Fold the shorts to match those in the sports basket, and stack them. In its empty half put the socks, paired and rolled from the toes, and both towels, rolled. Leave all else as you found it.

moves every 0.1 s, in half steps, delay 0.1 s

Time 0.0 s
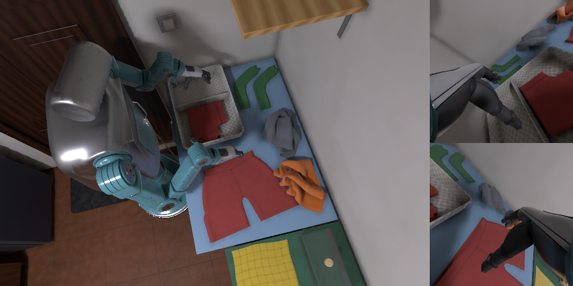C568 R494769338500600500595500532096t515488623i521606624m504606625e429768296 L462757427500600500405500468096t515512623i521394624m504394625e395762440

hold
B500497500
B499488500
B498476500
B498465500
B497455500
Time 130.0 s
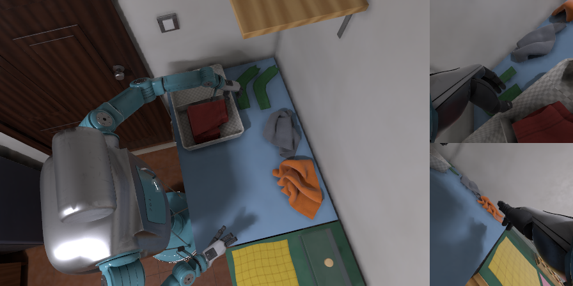C568 R493789253538589523577455546000t564596580i523581605m505585611e411742176 L504780423503600501403503475031t514476625i521430625m504430625e408730404

R586490521499496504500 L509502505
R589492522499498504500 L507500504
R591492523499498504500 L507500504
R591492525497498503500 L505502504
R595494526497498503500 L504504501
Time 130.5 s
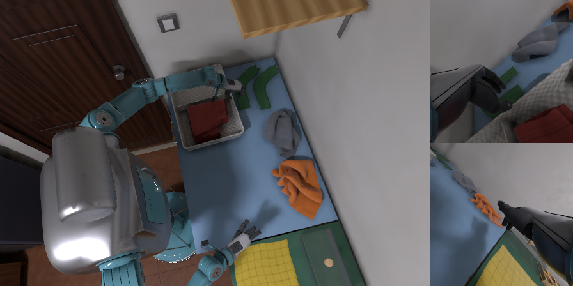C568 R516787259534591522577459549000t564596580i523581605m505585611e438745178 L506780424503600501403503475031t514476625i521430625m504430625e411730403

R592496527499498504500 L504504501
R579496523
R557496518499498502500
R529498509
R510498503
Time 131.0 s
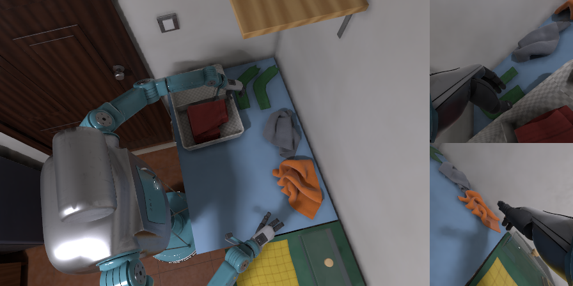C568 R538786265531593521577462551000t564596580i523581605m505585611e458744187 L507781424503600501403503475031t514476625i521430625m504430625e412730402

hold
hold
hold
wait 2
Re504504493 L500498500e498502508
Re507508492 Le496508511
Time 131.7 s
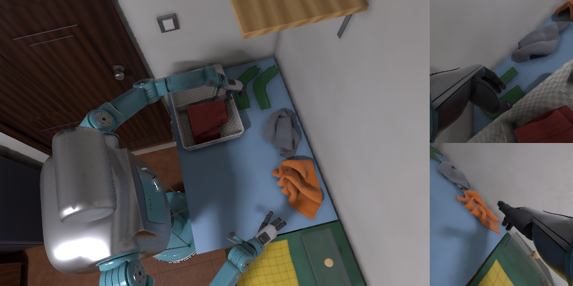C568 R539786266531593521577462551000t564596580i523581605m505585611e459744187 L507781424503600501403503475031t514476625i521430625m504430625e412730402

Re507512492 Le497514510
Re507514492 Le497516510
R500496500e509516490 Le496518511
Re509520490 Le496522511
Re511522491 Le498524512
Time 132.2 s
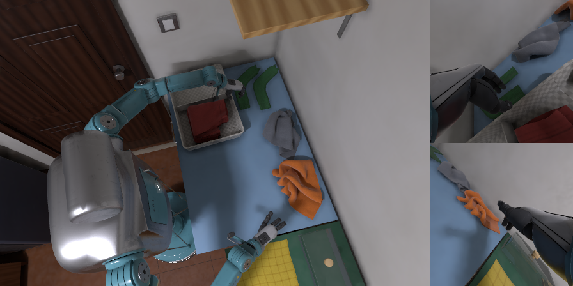C568 R539785265531593521577462551000t564596580i523581605m505585611e461748185 L507781424503600501403504475031t514476625i521430625m504430625e411733405

Re512524489 Le498526514
Re514526488 L499496502e500528515
Re516526488 Le500530515
Re516526490 Le500528515
Re516526490 Le502526513
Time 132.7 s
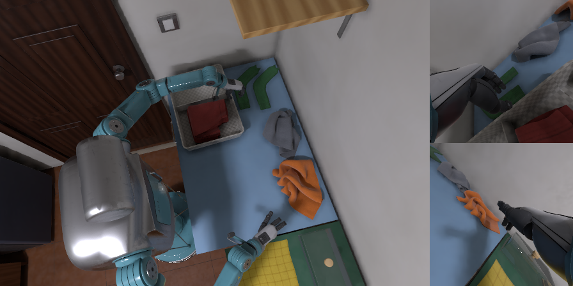C568 R539785266531593521577462551000t564596580i523581605m505585611e465756182 L507781425503600501403504475031t514476625i521430625m504430625e410742409

Re516526490 Le502528513
Re518526491 Le504528514
Re517526493 Le504528514
Re517524493 Le505528512
Re517524493 Le505528512
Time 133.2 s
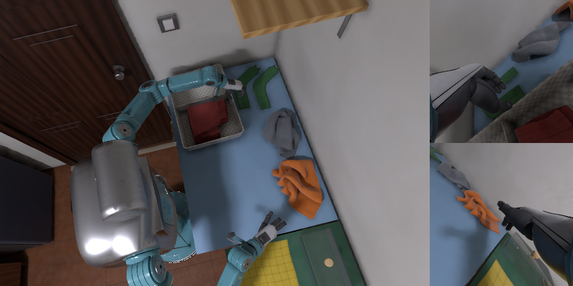C568 R539785266531593521577462551000t564596580i523581605m505585611e470762180 L507780425503600501403504475031t514476625i521430625m504430625e411749413

Re519524493 Le506528513
Re521526494 L500502500e506528513
R500502500e521526494 Le509530511
Re518522495 Le509526511
Re516518497 Le508520509
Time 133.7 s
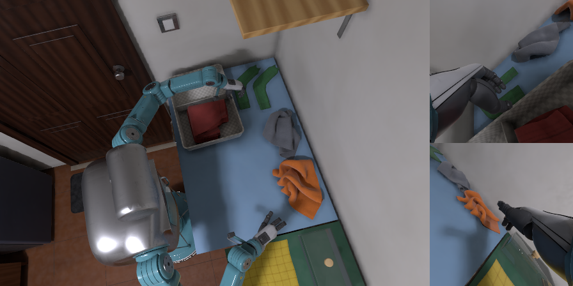C568 R539786265531593521577462551000t564596580i523581605m505585611e475769179 L507781424503600501403504475031t514476625i521430625m504430625e413756416

Re511514497 L500500500e506516506
Re509512499 L500504500e505514504
R500502500 Le503510503
hold
hold
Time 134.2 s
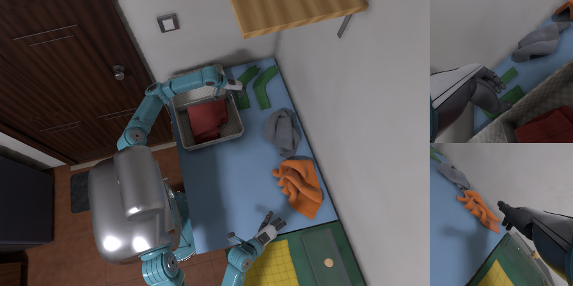C568 R539786265531593521577462551000t564596580i523581605m505585611e477771178 L507781424503600501403504475031t514476625i521430625m504430625e414759417

hold
hold
L511506504
L523508507499502504500
L534514511498502506500
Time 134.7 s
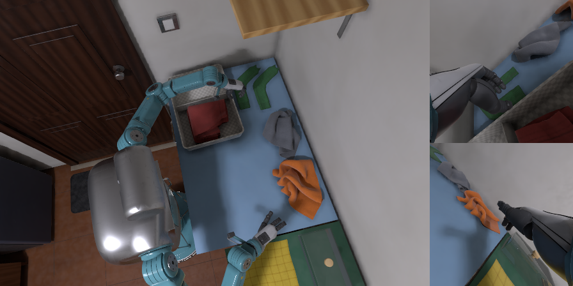C568 R539786265531593521577462551000t564596580i523581605m505585611e477771178 L508781425503600501403503475031t514476625i521430625m504430625e415760417

L540518513498500506500
L538522512500500506500
L532526510499500508500
L525530508498500506500
L519532506498500506500
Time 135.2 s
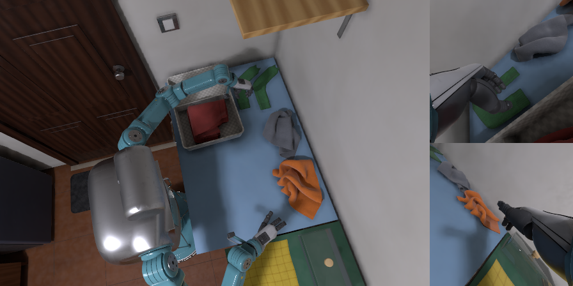C568 R539786265531593521577462551000t564596580i523581605m505585611e477771178 L517788428496600499403496475031t515476625i521430625m504430625e428760412

L513536506
L510540503
L504546501499500502500
L502546501
L500546500500500500500
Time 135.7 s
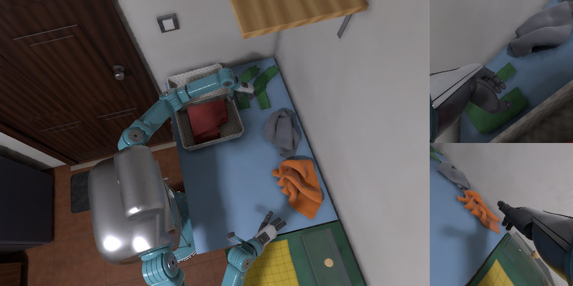C568 R539786265531593521577462551000t564596580i523581605m505585611e477771178 L519797429493600498403493475031t514476625i521430625m504430625e431763411

L500542500501500498500
L500534500
L500524500501500498500
L500514500
hold
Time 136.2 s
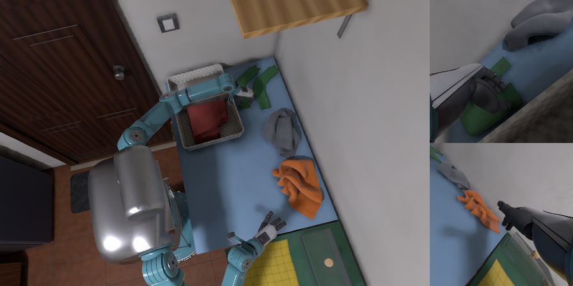C568 R539786265531593521577462551000t564596580i523581605m505585611e477771178 L519806429495600498403494475031t514476625i521430625m504430625e429767409

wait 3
L500502500
L500506500
L500506500
L500506500
L500506500
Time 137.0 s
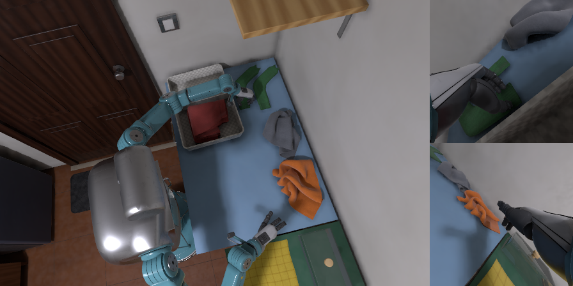C568 R539786265531593521577462551000t564596580i523581605m505585611e477771178 L520807429495600498403495475031t515476625i521430625m504430625e429767409

L498506499
L498508499
Li500499501
hold
Lm500499501
hold
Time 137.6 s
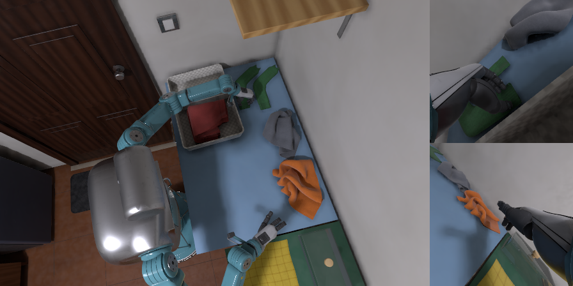C568 R539786265531593521577462551000t564596580i523581605m505585611e477771178 L520807429496600499403495475031t514476625i521431625m504430625e429767409

hold
Lt501494500i500505500m500505500
hold
L498506499t501494500i500506500m500505500
Lt500495500i500506500m500505500
Lt500495500i500505500m500505500
Lt500495500i500506500m500505500
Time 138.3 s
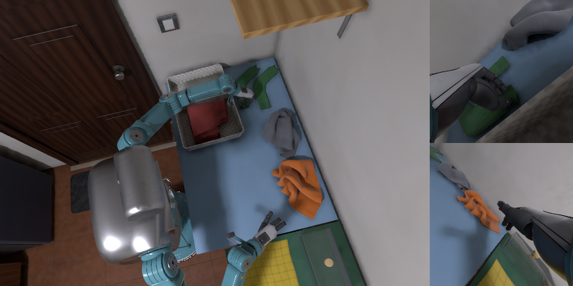C568 R539786265531593521577462551000t564596580i523581605m505585611e477771178 L520807429495600499403495475017t515469625i521438626m504437625e429767409

L498508499t500495500i500506500m500505500
Lt500495500i500506500m500505500
L498506499t500495500i500506500m500505500
Lt500494500i500506500m500505500
Lt500494499i500506499m500505500
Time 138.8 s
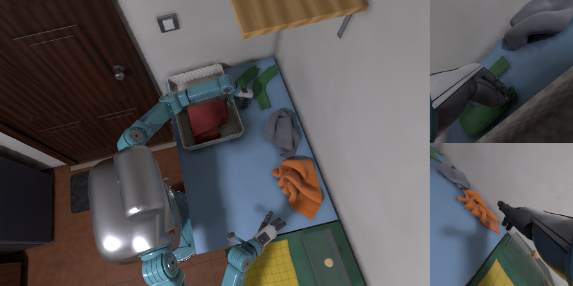C568 R539786265531593521577462551000t564596580i523581605m505585611e477771178 L520807429495600499403495475001t515462625i521446626m504445625e429767409

Lt500493499i500507498m500505500
L498508499t500492499i500504499m500505500
Lt500497499i500503499m500506500
Lt500493498i499506498m500502499
Lt501488496i499509497m500503498
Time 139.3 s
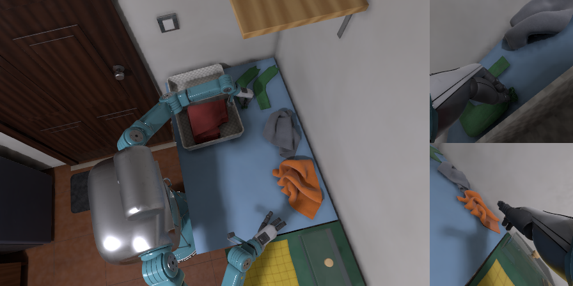C568 R539786265531593521577462551000t564596580i523581605m505585611e477771178 L520807429495600499403495475000t515462626i521448626m504451626e429767409

L497506501t501483494i499510496m501503497
hold
hold
Lt501484495
hold
L498508499
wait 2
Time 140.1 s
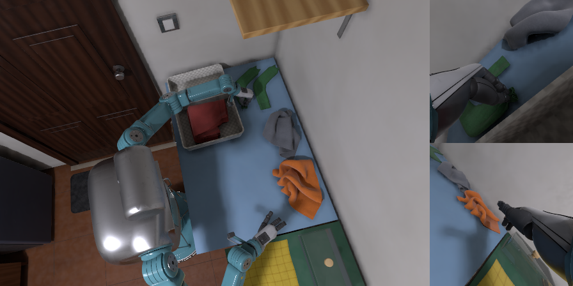C568 R539786265531593521577462551000t564596580i523581605m505585611e477771178 L520807429495600499403495475000t515461626i522448626m505451625e429767409

hold
L498506499
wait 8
L499486502501500498500
L499470504
L497446510502500494500
L496430513502498492500
L495422522502498492500
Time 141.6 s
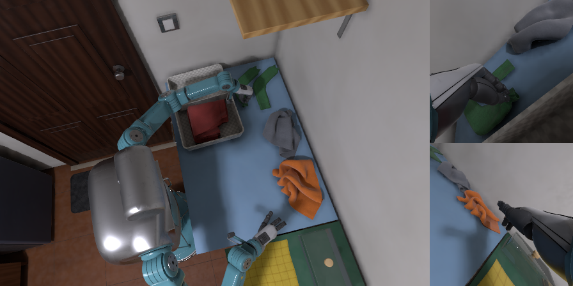C568 R539786265531593521577462551000t564596580i523581605m505585611e477771178 L519799430498600500403498475000t515461626i522448626m505451625e428766410

L494424525503500490500
L493424536504500489500
L493428542502500488500
L493428542502500488500
L495428534504500489500
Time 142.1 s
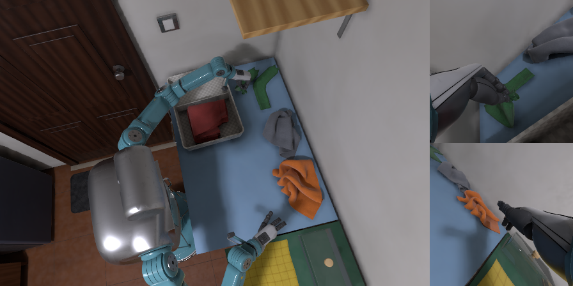C568 R539786265531593521577462551000t564596580i523581605m505585611e477771178 L518777440509600502404509475000t515461625i522449626m505451625e426757414

L497424522504502489500
L501422511502504488500
L503418505502504488500
L504414501503504490500
L503412499503506490500
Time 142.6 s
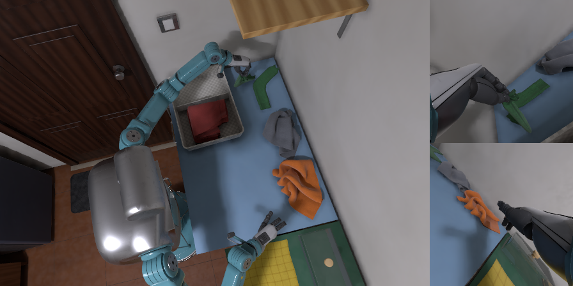C568 R539786265531593521577462551000t564596580i523581605m505585611e477771178 L518759443518598504404519477000t515460625i522449626m505451625e427752416

L502416501503506490500
L500424500501506490500
L501432496501506490500
L501438484502508492500
L504440468502508494500
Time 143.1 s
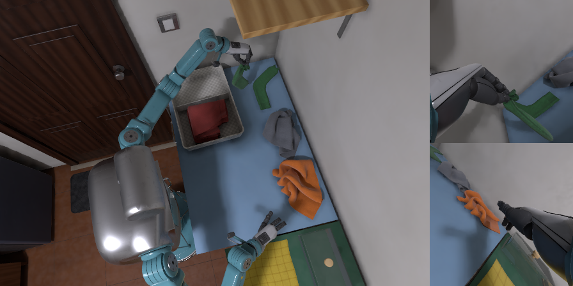C568 R539786265531593521577462551000t564596580i523581605m505585611e477771178 L519738443527596505405527483000t515460625i522449626m505451625e431743415

L507442446500510494500
L508448429500510494500e514484496
L509454419499510496500e510488495
L511464413501510496500
L513476414501510496500
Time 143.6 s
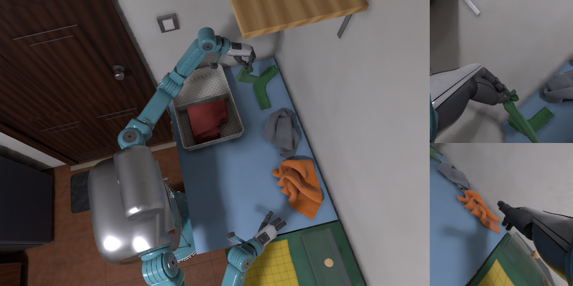C568 R539786265531593521577462551000t564596580i523581605m505585611e477771178 L521723424532595503406533493000t514460625i522449626m505451625e435738414

L512488418499510496500
L510496423499510497500
L510500423498512499500
L511502421499512502500
L511502420500512500500
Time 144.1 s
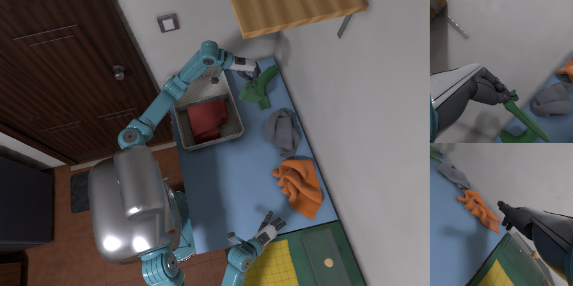C568 R539786265531593521577462551000t564596580i523581605m505585611e477771178 L524722404534594500406534501000t515459625i522450625m505450625e439740412

L513502420500510500500m500503499
L514502418500510500500
L512502418500512500500
L512504418498512499500t502494498i499502499m499500500
L513504420498512499500
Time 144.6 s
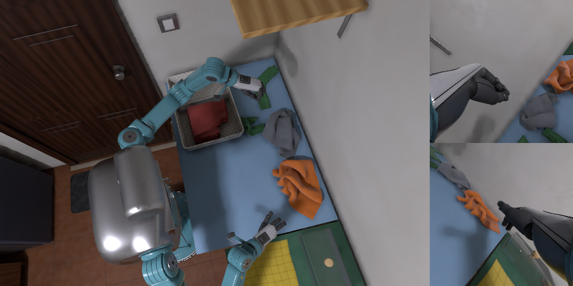C568 R539786265531593521577462551000t564596580i523581605m505585611e477771178 L528723381534594497407534511000t514457625i522450625m504451625e448741405

L515504421499510502500
L513504420500510500500t502495499m501500500
L513506420500510500500t501497499i500502499m501500500
L515512421500510500500t501498499
L517512421500510500500
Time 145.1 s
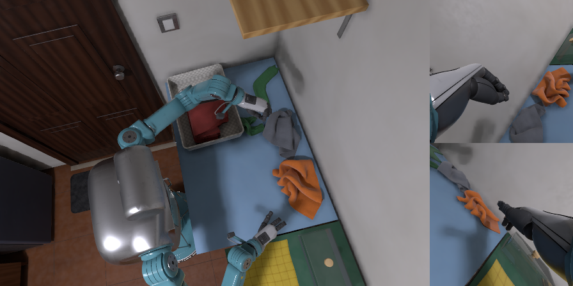C568 R539786265531593521577462551000t564596580i523581605m505585611e477771178 L531724362533594494408534519000t514458625i521449625m504450625e455741399

L515516421500510500500t501497499
L514516425500510500500t501496498
L511514439498508499500
L510510457
L505506477500502500500
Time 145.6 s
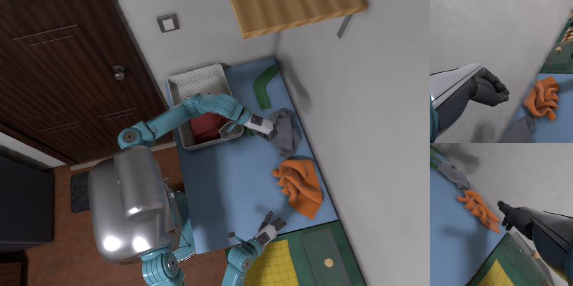C568 R539786265531593521577462551000t564596580i523581605m505585611e477771178 L535728343533594491410534526000t514458624i522449625m504450625e462742391

Lt501496499
hold
hold
hold
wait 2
L500512515499496502500t501499499i500499500m500499500
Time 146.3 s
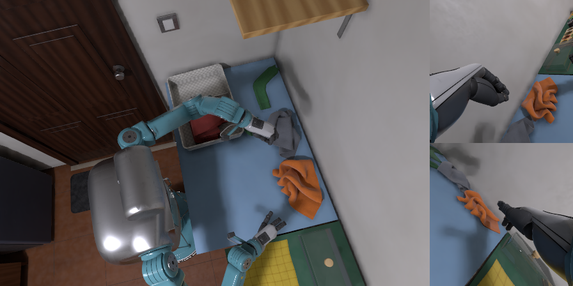C568 R539786265531593521577462551000t564596580i523581605m505585611e477771178 L536728341533594491410534527000t514458624i522449625m504450625e463742389

L500528532499490504500t500508500i501490501m500491500
L499546550501484504500t500519501i501483502m500483501
L499556561502478507500t500521501i500482501m500480501
L498564565501476509500t500515500i499486499m500486500
L500566565501476509500m500492499e467528529
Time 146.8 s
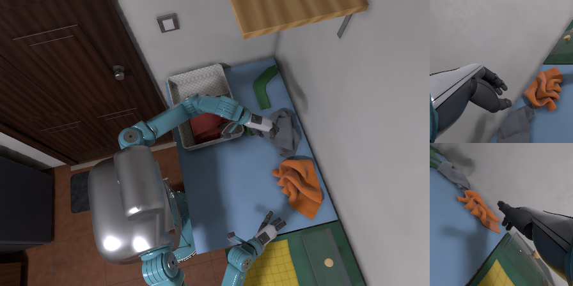C568 R539786265531593521577462551000t564596580i523581605m505585611e477771178 L535738352529595495406530514028t514475625i522432627m504433626e459747393

L501568563501476509500e468528528
L499570561501476509500t501501500e469528524
L500570559501476509500t501500500i500501500
L500570559499476508500i500501500
L502572559499476510500
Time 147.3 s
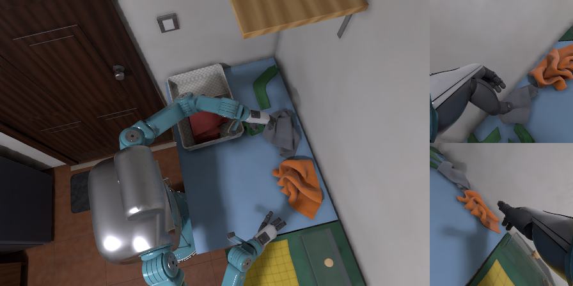C568 R539786265531593521577462551000t564596580i523581605m505585611e477771178 L535757369522597501403522494037t515479624i521428625m504427625e451755400

L503572562498476512500
L503572562498476512500
L501574563498474514500
L503576558498474514500
L503578549498476514500
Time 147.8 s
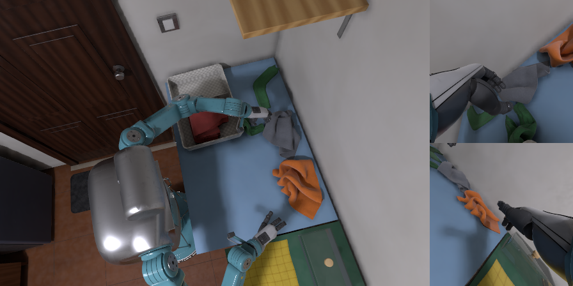C568 R539786265531593521577462551000t564596580i523581605m505585611e477771178 L535776385511599502405511471036t515479624i521428625m504427625e445762402

L505582535496478511500
L505584525497482510500
L504570514498488508500
L503552505498494506500
L502528501499496502500
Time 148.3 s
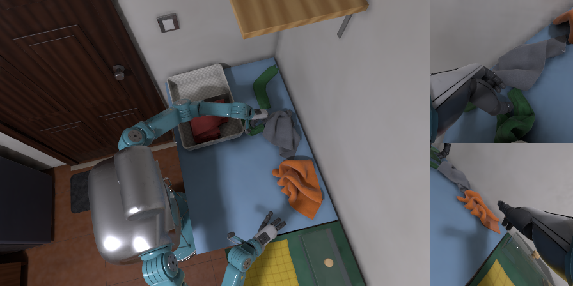C568 R539786265531593521577462551000t564596580i523581605m505585611e477772178 L535796393501600500410501456036t515479624i521428625m504427625e444768399

hold
hold
hold
L500510500
L501520498
L501526498
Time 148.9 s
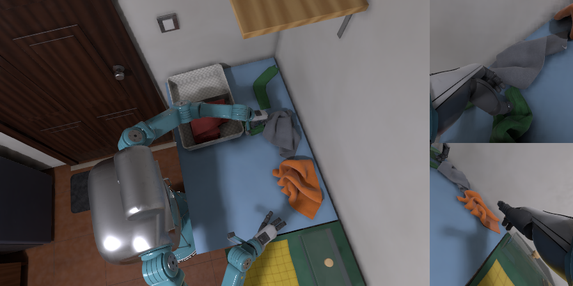C568 R539786265531593521577462551000t564596580i523581605m505585611e477771178 L535799393500600500411500455036t515479624i521428625m504427625e444769398

L501526498
L499526496
L499524496
L501514498e497498501
Le499494504
